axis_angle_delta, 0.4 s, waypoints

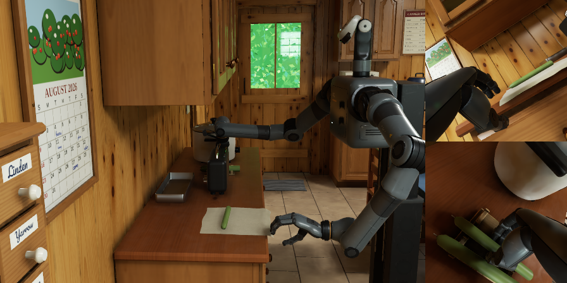R 576 -518 935, 2 41 -91, -3 -91 -41, 21, tips 17 24 124, 25 62 124, 6 61 125, -14 60 121. L 387 282 909, 76 -21 -61, -61 5 -79, 48, tips 17 -15 124, 26 -79 125, 6 -79 125, -15 -79 121. Base. Camera 607 1682 1519, 0 -98 -20, -100 0 -2

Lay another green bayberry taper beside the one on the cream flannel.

right position: -1.6 0.2 3.7; rotation: -0.25 -0.03 0.97 1.7; gripper: 0.2; thumb: 0.2 1.9 -0.5; index: -0.1 -1.2 -0.3; middle: 0.0 -0.4 -0.2; ring: 0.0 -0.4 0.0
left position: 0.0 0.0 0.0; gripper: 4.8; thumb: 0.0 0.0 0.0; index: 0.0 0.0 0.0; middle: 0.0 -0.1 0.0; ring: 0.0 0.0 0.0
